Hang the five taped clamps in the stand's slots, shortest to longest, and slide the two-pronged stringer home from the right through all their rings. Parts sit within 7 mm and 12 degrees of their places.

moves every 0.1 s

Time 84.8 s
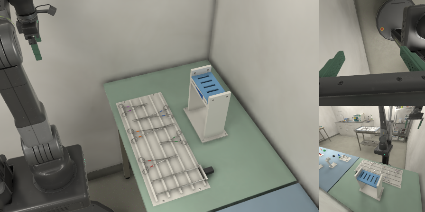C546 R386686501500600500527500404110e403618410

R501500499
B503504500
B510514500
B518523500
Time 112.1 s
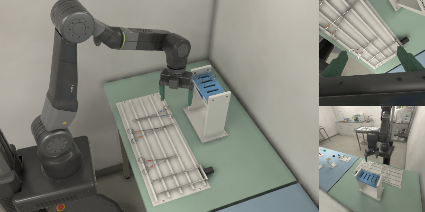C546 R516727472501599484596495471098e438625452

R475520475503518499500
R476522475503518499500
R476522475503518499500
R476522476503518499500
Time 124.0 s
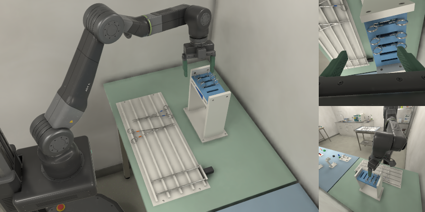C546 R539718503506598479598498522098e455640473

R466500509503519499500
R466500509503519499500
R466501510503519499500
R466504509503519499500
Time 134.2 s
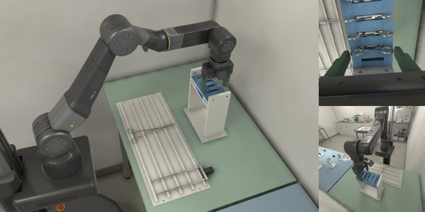C546 R554727492498600505594500534087e469645464

hold
hold
hold
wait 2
R499493499
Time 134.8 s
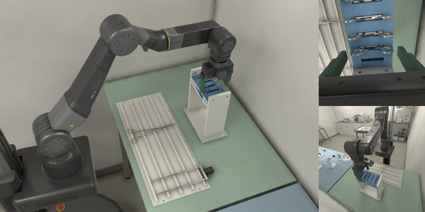C546 R554727492498600505594500534099e469645464

R497486499
R487480497500501500500
R475478495500503500500
R465484494499508500500
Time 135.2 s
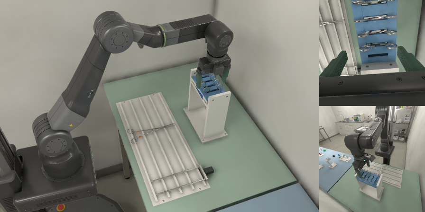C546 R549720491498600505595500532099e463640462

R459495493499514500500
R459503493499517500500
R461505493500518501500
R463507493500518501500
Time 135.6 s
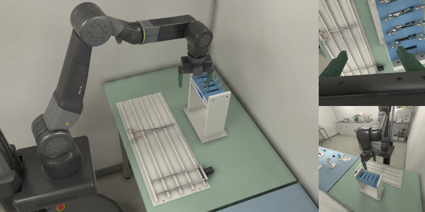C546 R532720488499600505600500508099e449631457

R464509494499518501500
R464511494499518501500
R465513494499518500500
R465515494499518500500
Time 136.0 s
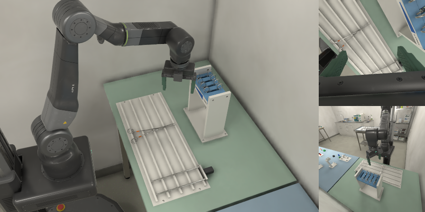C546 R516725485500600503598501481099e439626453

R466516494500518501500
R468518494500517501500
R469520494499517500500
R469522494499518500500
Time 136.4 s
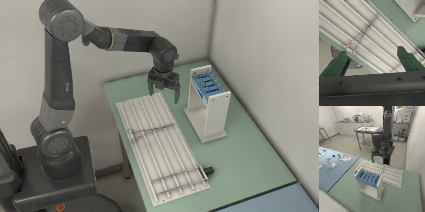C546 R502734483500600503589501455099e431623451

R469522495500518501500
R470522495500518501500
R471522494499518500500
R471523494499518500500
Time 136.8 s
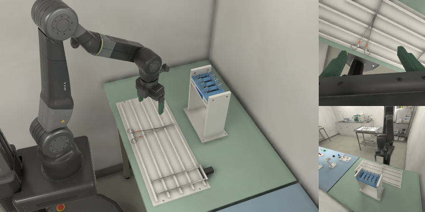C546 R489744480501600501573501432099e427622450

R472525495500518501500
R474526496500518501500
R475528496499518500500
R476531495499517500500
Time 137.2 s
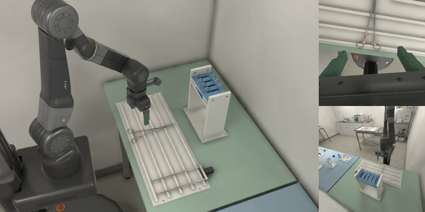C546 R477756478501600500552500414099e428623453

R478534495500517500500
R483536497500512501500
R487536498500507501500
R493529499
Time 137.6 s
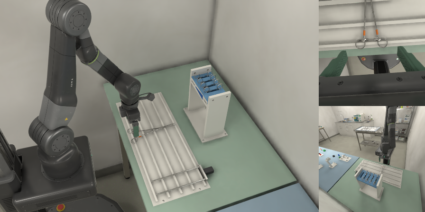C546 R470769477500600500536500407099e435628464

R497518499
R499507499
hold
hold
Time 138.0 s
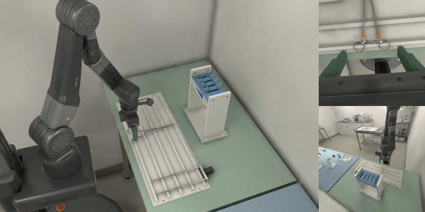C546 R469776477500600500534500406099e439630468

R500505499
R500512499
R499517499
R499518500
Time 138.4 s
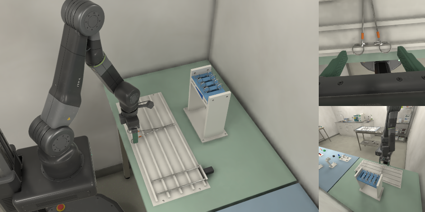C546 R469781477500600500534500406099e443634472

R500514500
R500508499
R499503499
R499500499500501499500
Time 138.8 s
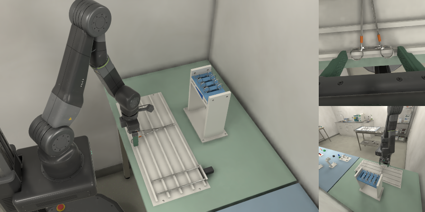C546 R469785477500600500534500406099e446637476

hold
R500500499500500500497
hold
hold
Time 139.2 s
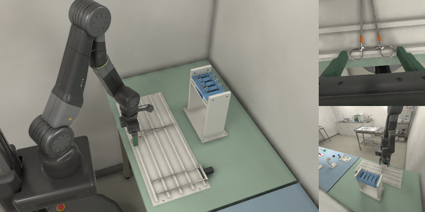C546 R469785477500600500534500406097e446637476

R500500500500500500497
hold
R500500499500500500497
hold
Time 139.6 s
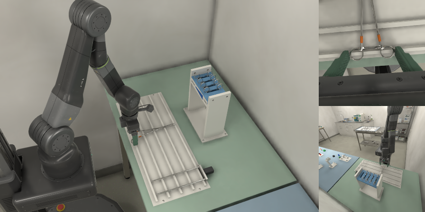C546 R469785477500600500534500406090e446637476

R499500499500500500497
hold
R499500499500500500497
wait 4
R501494500500500500496
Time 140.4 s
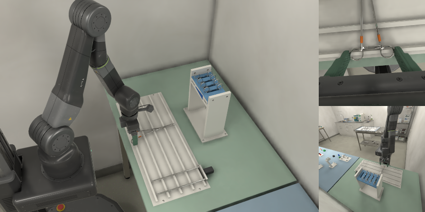C546 R469785477500600500534500406088e446637476

R502486500500500500509
R503473501
R506461502
R511454503
